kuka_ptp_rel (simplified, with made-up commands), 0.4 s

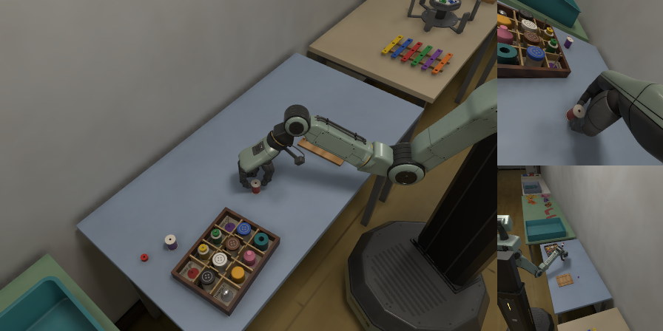R joints 37 22 95 12 -82 -19, 612 -323 42, 0 0 -100, 96 -28 0, 17, tips 20 30 148, 21 80 150, 8 52 89, -13 48 80. Torso joints 615. Base. Camera 916 355 1025, -25 -59 -77, -90 43 -4

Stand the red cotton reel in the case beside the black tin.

GRIP(0.0)
SET_thumb({thumb_x 0.1, thumb_y 3.4, thumb_z 0.0})
SET_index({index_x 0.0, index_y -4.8, index_z -1.1})
